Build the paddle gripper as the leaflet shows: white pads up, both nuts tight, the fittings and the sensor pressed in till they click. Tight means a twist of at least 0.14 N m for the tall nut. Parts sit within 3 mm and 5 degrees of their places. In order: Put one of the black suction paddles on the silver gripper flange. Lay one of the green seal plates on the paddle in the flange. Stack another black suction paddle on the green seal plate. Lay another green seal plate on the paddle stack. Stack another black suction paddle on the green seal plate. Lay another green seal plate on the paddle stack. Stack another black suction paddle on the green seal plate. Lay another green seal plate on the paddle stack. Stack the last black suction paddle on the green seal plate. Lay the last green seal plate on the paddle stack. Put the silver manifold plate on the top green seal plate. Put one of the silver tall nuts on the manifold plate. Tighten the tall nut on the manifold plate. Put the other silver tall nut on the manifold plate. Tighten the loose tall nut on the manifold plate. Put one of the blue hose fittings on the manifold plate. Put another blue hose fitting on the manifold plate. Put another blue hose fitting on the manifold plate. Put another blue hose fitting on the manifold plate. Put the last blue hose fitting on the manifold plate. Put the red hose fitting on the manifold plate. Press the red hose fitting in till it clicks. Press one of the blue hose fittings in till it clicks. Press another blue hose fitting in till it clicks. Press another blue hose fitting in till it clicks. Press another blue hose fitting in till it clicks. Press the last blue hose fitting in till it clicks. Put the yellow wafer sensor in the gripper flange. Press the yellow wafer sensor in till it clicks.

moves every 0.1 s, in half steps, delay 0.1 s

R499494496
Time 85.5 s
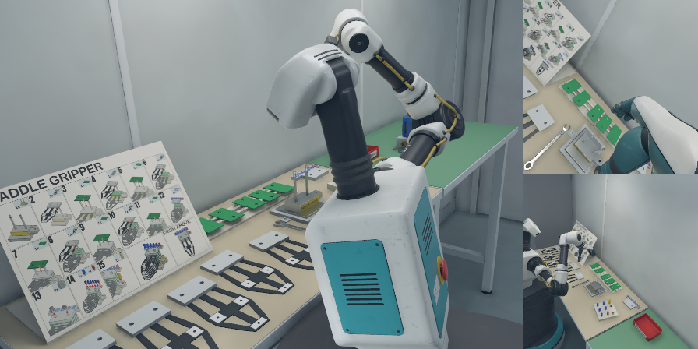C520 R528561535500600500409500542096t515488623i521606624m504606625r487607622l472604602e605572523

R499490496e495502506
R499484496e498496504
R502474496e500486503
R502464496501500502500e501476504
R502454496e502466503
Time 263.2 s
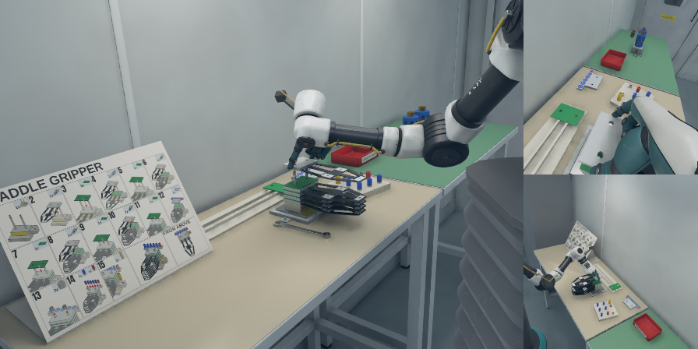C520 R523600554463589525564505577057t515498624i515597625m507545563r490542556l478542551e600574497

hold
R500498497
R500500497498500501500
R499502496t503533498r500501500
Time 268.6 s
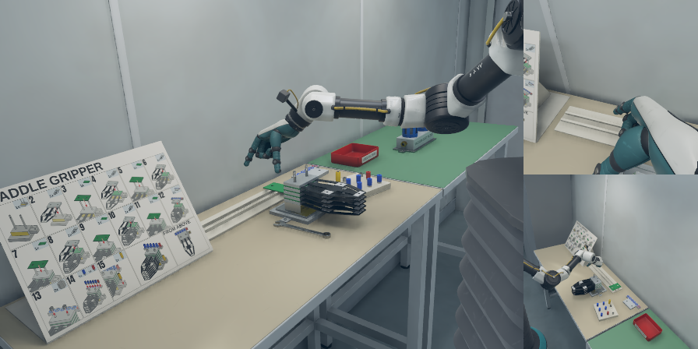C520 R495597541466586461426502567072t515488623i515606624m507544574r490541566l479539559e605560511

hold
hold
R500496497500500500500
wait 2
B500498500
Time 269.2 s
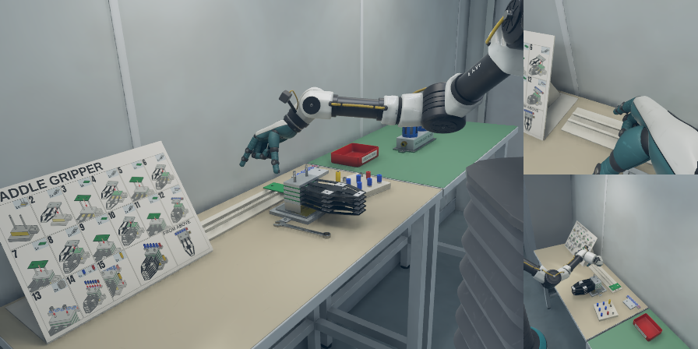C520 R494597541467585459422499562072t515488623i515606624m507544574r490541566l479539559e604559512

B499494500
B498486499
B497479499
B496472498
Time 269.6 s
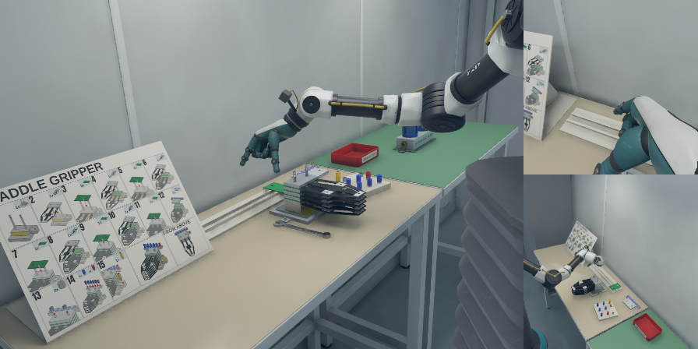C520 R494597543467585459422499562072t515488623i515606624m507544574r490541566l479539559e604559514

B495467498
B494462498
B493459498
B493457498
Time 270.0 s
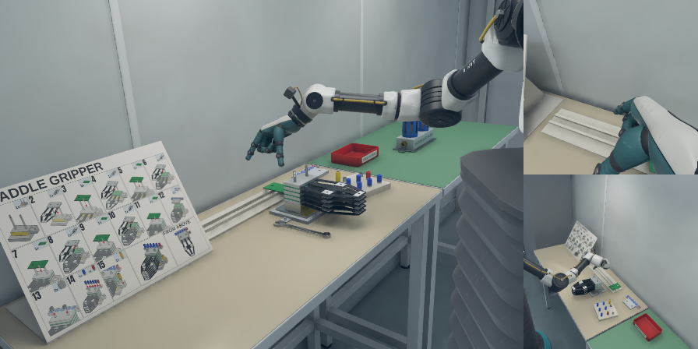C520 R498597557466585459422500563072t515488623i515606624m507544574r490541566l479539559e607559527

B494457498
B494458498
B494460498
B494464498
